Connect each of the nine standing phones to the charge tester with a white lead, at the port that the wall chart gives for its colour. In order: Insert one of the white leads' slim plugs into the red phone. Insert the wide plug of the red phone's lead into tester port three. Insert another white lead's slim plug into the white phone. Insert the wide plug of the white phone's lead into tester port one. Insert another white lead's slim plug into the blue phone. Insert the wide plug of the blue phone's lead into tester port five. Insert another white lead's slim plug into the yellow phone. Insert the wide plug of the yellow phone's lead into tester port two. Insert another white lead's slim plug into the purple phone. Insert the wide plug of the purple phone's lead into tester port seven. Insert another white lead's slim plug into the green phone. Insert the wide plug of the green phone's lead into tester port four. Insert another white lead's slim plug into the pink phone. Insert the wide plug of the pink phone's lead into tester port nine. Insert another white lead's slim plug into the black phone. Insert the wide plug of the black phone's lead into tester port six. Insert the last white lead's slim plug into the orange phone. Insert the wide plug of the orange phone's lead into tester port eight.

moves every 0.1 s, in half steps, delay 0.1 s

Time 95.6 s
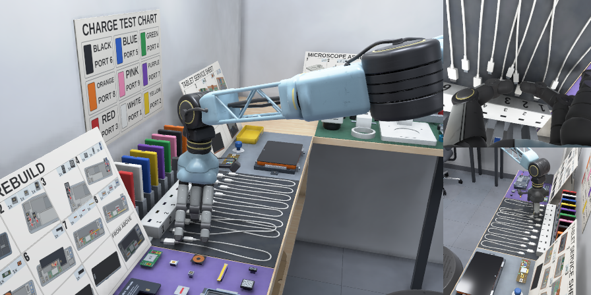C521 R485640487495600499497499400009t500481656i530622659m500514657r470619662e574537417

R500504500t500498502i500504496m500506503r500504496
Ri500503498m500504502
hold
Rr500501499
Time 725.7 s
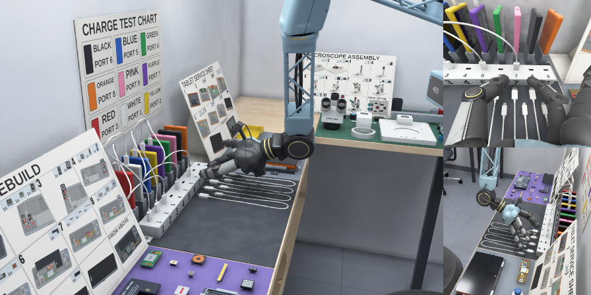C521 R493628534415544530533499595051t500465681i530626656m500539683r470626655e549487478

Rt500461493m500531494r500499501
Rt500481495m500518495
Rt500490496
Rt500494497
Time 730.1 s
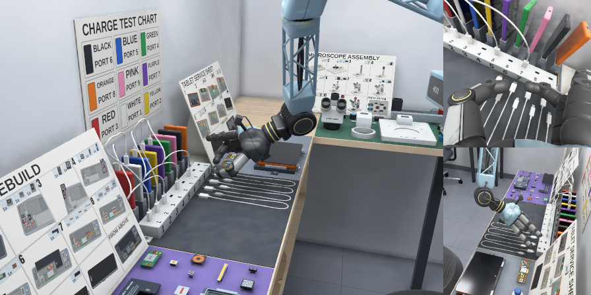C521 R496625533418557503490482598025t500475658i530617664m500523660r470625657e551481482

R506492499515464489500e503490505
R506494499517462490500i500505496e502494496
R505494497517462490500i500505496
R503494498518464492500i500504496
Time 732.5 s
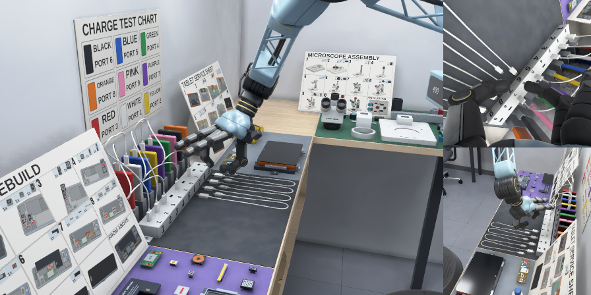C521 R496624525455585472428447456025t500475658i530624657m500523660r470625657e553492459

R487514489528470505500
R485514490529470502500
R485516490527470499500
R485516490528470496500
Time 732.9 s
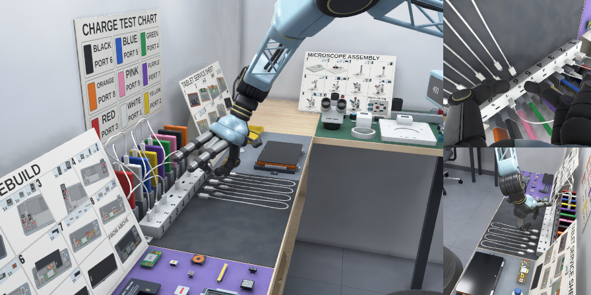C521 R494627522458589479442457431025t500475658i530624657m500523660r470625657e556498449

R486518492527472491500e516540452
R487516493525472488500e512544461
R489516493523470484500
R488516495521470481500
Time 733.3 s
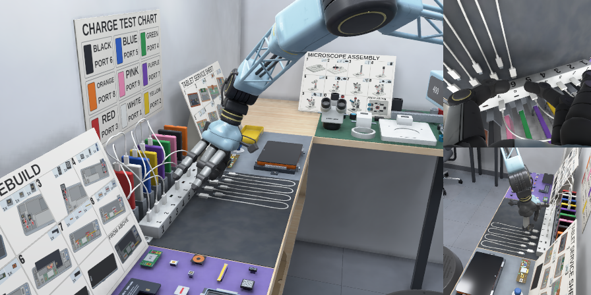C521 R491631521468594489458475413025t500475658i530624657m500523660r470625657e558507441

R491516496518472476500
R494514497516472475500
R495514498510472474500
R496510500507478480500
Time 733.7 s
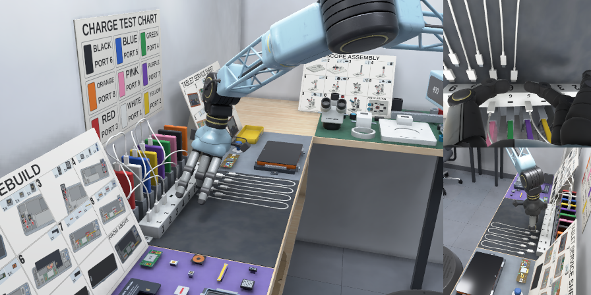C521 R489635520485599497476493403025t500475658i530624657m500523660r470625657e559514438

R498506501503490489500
R502500499501498497500
hold
hold
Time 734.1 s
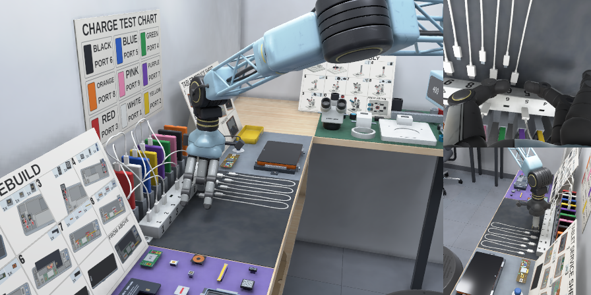C521 R489636520495600499486498401025t500475658i530624657m500523660r470625657e558518439

hold
R500514500
R500528500
R500530500500502500500
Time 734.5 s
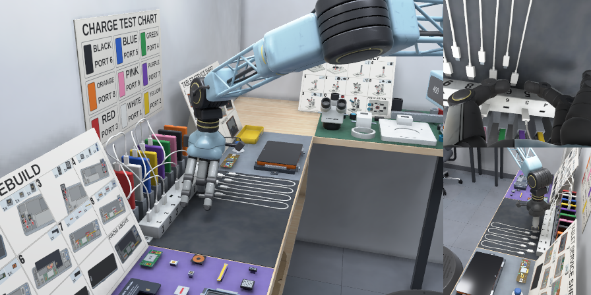C521 R489638520495600499486498401025t500475658i530624657m500523660r470625657e558518439

R500522500
R500514500
R500508500e501512497
R498504492
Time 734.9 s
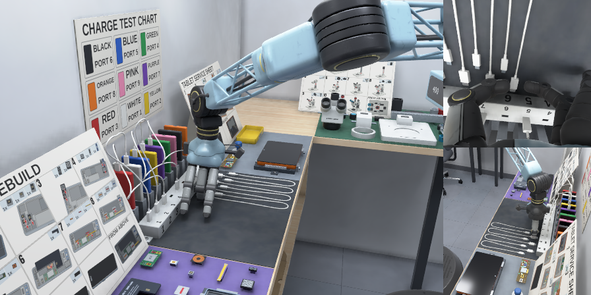C521 R489643520495600499485498401025t500475658i530624657m500523660r470625657e557521440

R496502484
R495504480
R495504480
R495502480
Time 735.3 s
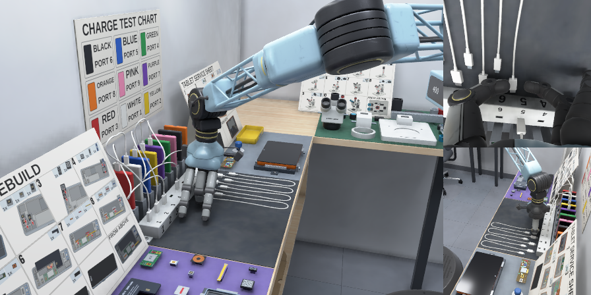C521 R488643516495600499485498401025t500475658i530624657m500523660r470625657e558523438

R495500480
R494500478
R494500478
R495500480
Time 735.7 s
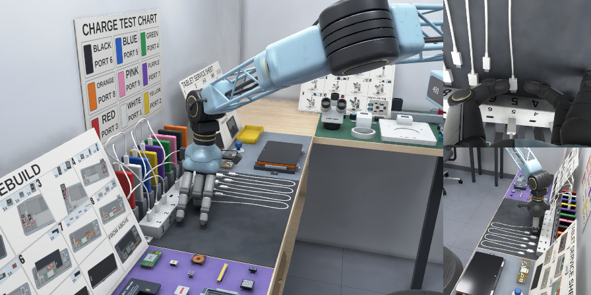C521 R487644512495600499485498401025t500475658i530624657m500523660r470625657e559522436

R495500480
R495500480
R495500480
R498500488
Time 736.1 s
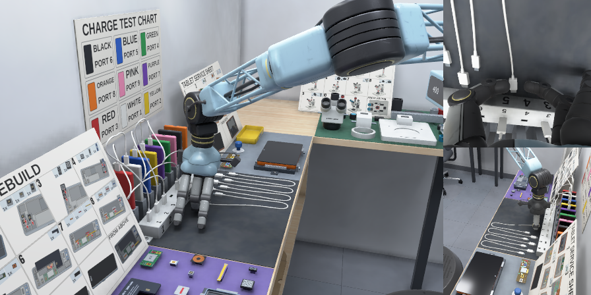C521 R486644507495600499485498401025t500475658i530624657m500523660r470625657e561522433

hold
Rt500500501
hold
Rt500502500m500498500
R502492503m500497499r500499501
R505482509t500504498i500495504m500494497r500495504
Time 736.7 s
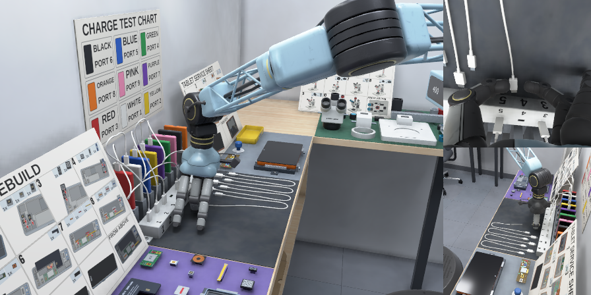C521 R486644506495600499485498401025t500475658i530624657m500523660r470625657e561522433

R511472512t500506497i500493506m500490495r500493506
R519468517t500506497i500493506r500492506
R529478527500504500500t500499501i500504497m500504502r500504497e502486499
R535490538500508500500m500507504e498498504
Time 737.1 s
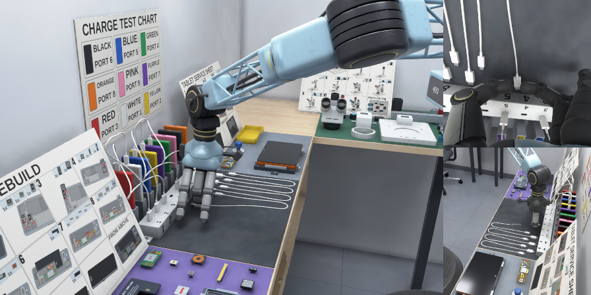C521 R488638509494600499485498401011t500480656i530619662m500514656r470619662e562518433

R536496544500512500500e497494506
R536496544502512499500
R538496543499512498500
R535496538499510498500
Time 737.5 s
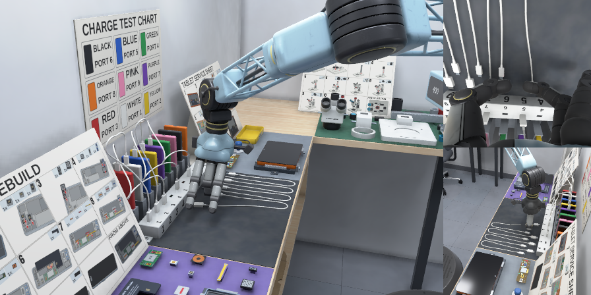C521 R496637517494600500478498403020t500477658i530624657m500521660r470625657e561517434

R521498525
R508500509502502499500
hold
hold
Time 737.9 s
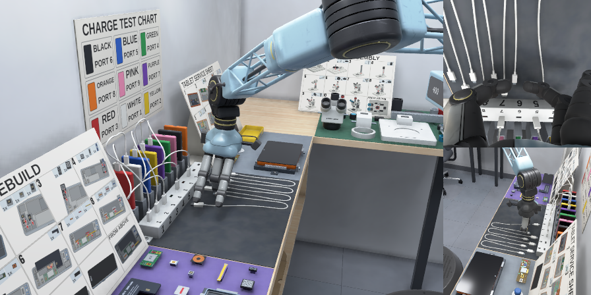C521 R501636523494600500473498404020t500477658i530624657m500521660r470625657e560515436

hold
R498514501498500501500
R497530502497500502500
R498532504
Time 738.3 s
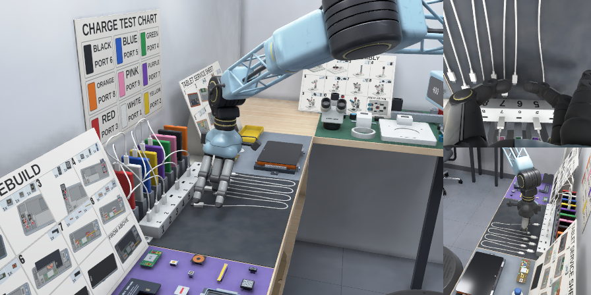C521 R500637523494600500473498404021t500477658i530625657m500521660r470625657e559516436

R498524501
R499516498
R499512498
R499508498
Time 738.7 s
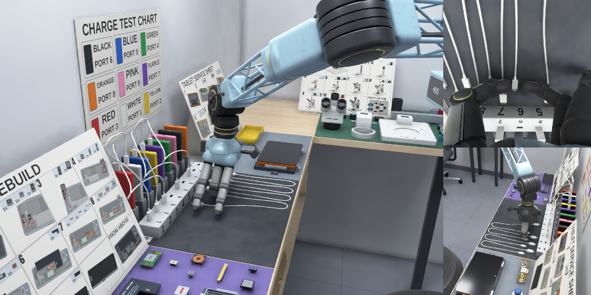C521 R500643523494600499473497404021t500477658i530625657m500521660r470625657e558519438

R501504497
hold
hold
hold
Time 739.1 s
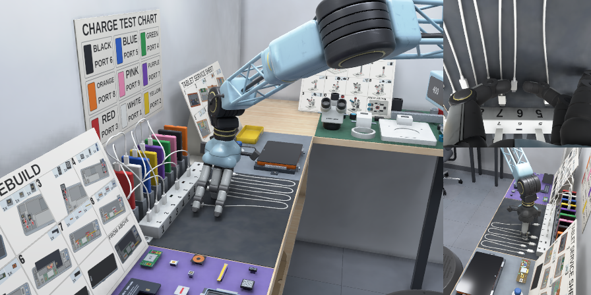C521 R500644523494600499473497404021t500477658i530625657m500521660r470625657e558520438

Rt500505500m500497500
Rt500506500m500495500
hold
Rt500499500m500495500
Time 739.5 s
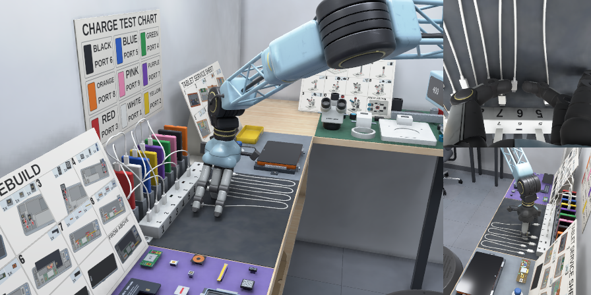C521 R500644523494600499473497404016t500480658i530625657m500519660r470625657e558520438

Rm500495500
Rm500495500
Rm500495500
Rm500495500
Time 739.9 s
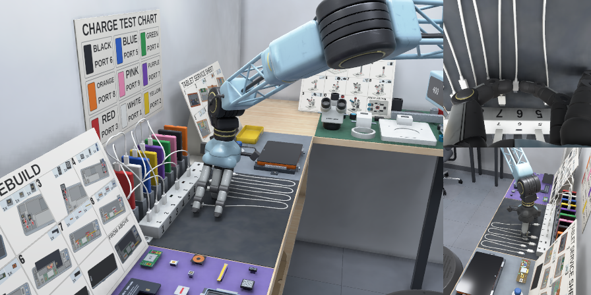C521 R500644523494600499473497404010t500480658i530625657m500513660r470625657e558520438

R500500500m500495500
Rm500498500
Rt500503499i500499500m500497498r500499501
Rt500505499i500497503m500495497r500496503
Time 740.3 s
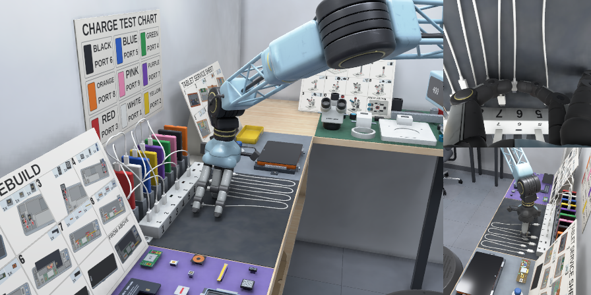C521 R500644522494600499473497404007t500479658i530625657m500509660r470625657e558520438

Ri500495505r500494505
Rt500505499i500492506r500494505
Ri500494505r500492506
Rr500492506
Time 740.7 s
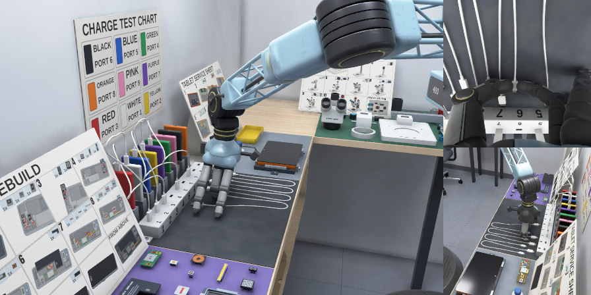C521 R500644523494600499473497404005t500481658i530617664m500509660r470619662e558520438

Rt500504498i500499501m500494497r500493505
Ri500498502r500492505
hold
Ri500496503r500493504
Rr500492504
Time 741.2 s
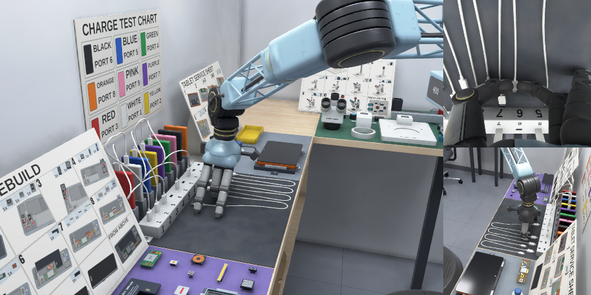C521 R500644522494600498473496404005t500481658i530615665m500509660r470610668e558519438

hold
R501500502r500492504
R501496502
R501492502t500506498i500496503m500492496
R501488502
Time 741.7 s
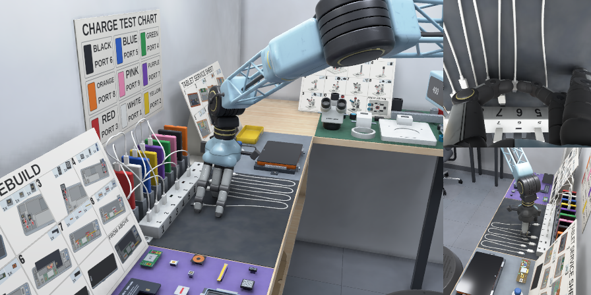C521 R500643522494600498473496404005t500481658i530613667m500509660r470604671e558519438

R500484500i500496502r500495503
R500480500t500506497m500491495r500495503
R499478498
R499476498i500494503r500496502
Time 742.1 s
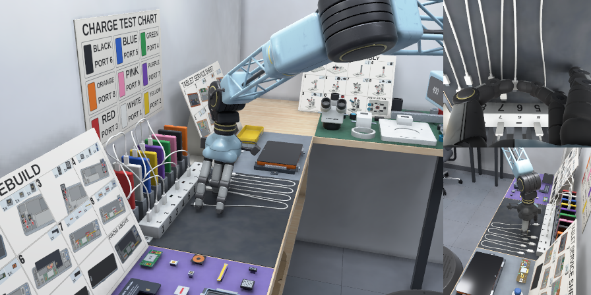C521 R500640523494600499473497404004t500481658i530608670m500509661r470598674e559517438

R500482500i500492505
hold
Ri500494503
Ri500498501
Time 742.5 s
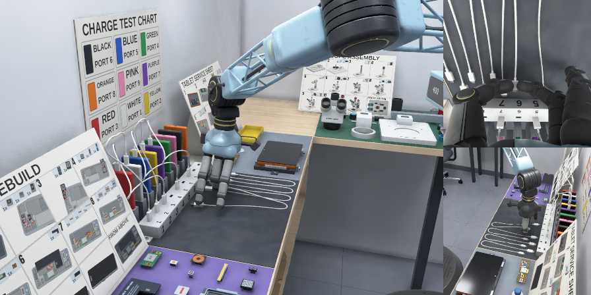C521 R500637523494600498473497404004t500481658i530601674m500509661r470595676e559514437

R500498500
Ri500498500
hold
hold
R489486485498502508500i500498501
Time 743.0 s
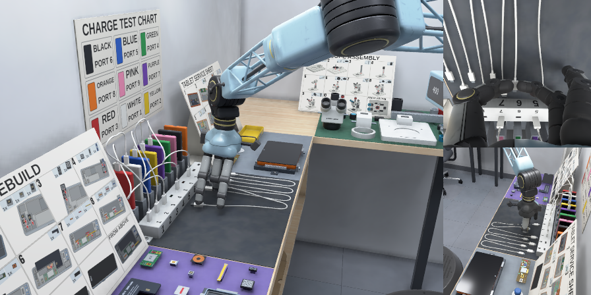C521 R500637523494600499473497404004t500481658i530596675m500509661r470595676e559514437

R477472472496504518500
R468472460497502520500
R462486457498502517500
R459496459499502523500
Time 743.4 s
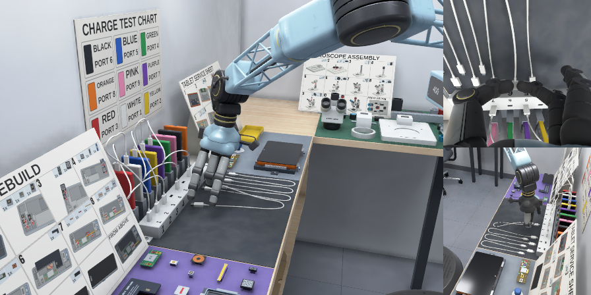C521 R494632516483598497472492404004t500481658i530595676m500509661r470595676e562509434

R462498466500502532500
R474500478500502537500e516502475
R480502488500502537500e516518471
R486506496501500538500
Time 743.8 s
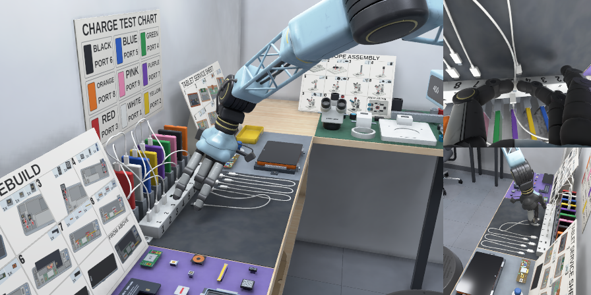C521 R486631510461592497473485405004t500481658i530595676m500509661r470595676e565507429

R490506503501500538500
R497504523502502524500
R498502538500500509500
R499502539
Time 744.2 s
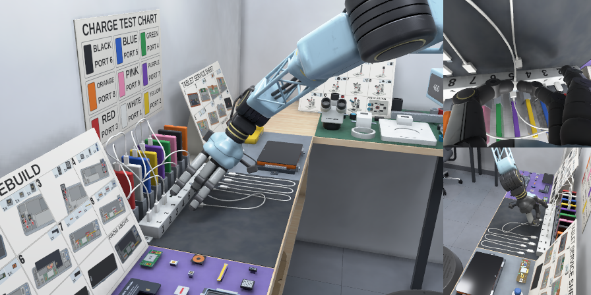C521 R484632512444583498475481405004t500481659i530595676m500509661r470595676e567514425

R502506531
R502516515501500502500e492524509
R501528506e497532502
R499522503e498524501
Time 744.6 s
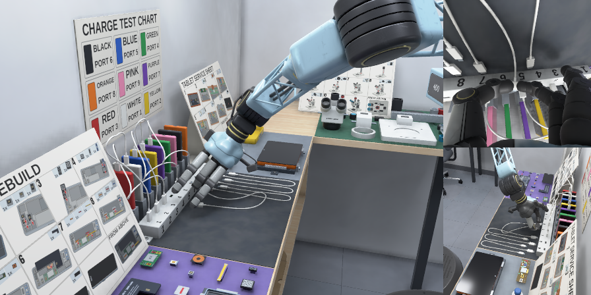C521 R484635517443582498476481405004t500481659i530595676m500509661r470595676e564517429

R501508502
hold
hold
hold
